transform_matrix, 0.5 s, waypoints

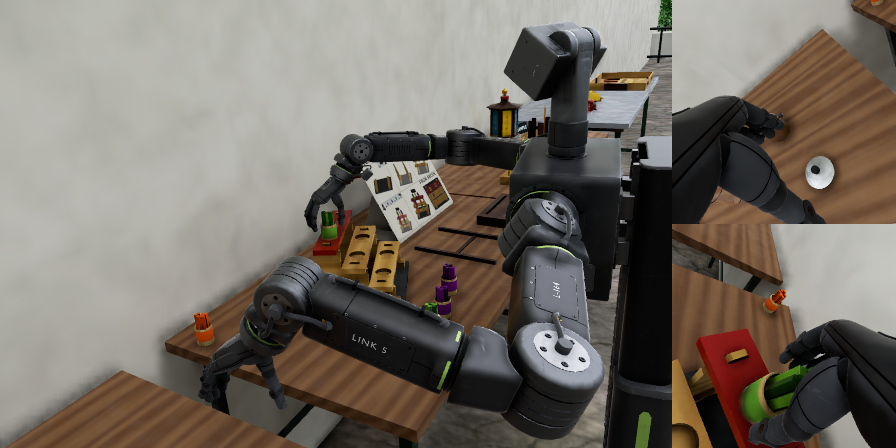R 610 -119 219, 1 0 -100, 69 72 0, 60, tips 12 2 105, 18 75 106, 3 75 105, -10 74 102, -24 77 91. L 400 550 250, 0 0 -100, -100 0 0, 81, tips 13 10 103, 18 -89 104, 3 -90 105, -11 -90 102, -24 -88 86. Base. Camera -9 1044 728, 43 -83 -36, -90 -42 -9
right matrix: -0.722 0.692 0.006 0.610 0.692 0.722 0.001 -0.119 -0.004 0.005 -1.000 0.219; gripper: 0.060; thumb: 0.012 0.002 0.105; index: 0.018 0.075 0.106; middle: 0.003 0.075 0.105; ring: -0.010 0.074 0.102; little: -0.024 0.077 0.091
left matrix: 0.000 -1.000 -0.002 0.400 -1.000 0.000 0.000 0.550 0.000 0.002 -1.000 0.250; gripper: 0.081; thumb: 0.013 0.010 0.103; index: 0.018 -0.089 0.104; middle: 0.003 -0.090 0.105; ring: -0.011 -0.090 0.102; little: -0.024 -0.088 0.086
base: 0.000 0.000 0.000

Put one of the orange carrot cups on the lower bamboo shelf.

right matrix: -0.856 0.497 0.141 0.538 0.496 0.867 -0.046 -0.047 -0.145 0.030 -0.989 0.209; gripper: 0.062; index: 0.018 0.077 0.106; middle: 0.003 0.076 0.105; ring: -0.010 0.077 0.102; little: -0.023 0.078 0.091
left matrix: 0.000 -1.000 -0.001 0.400 -1.000 0.000 0.001 0.550 -0.001 0.001 -1.000 0.250
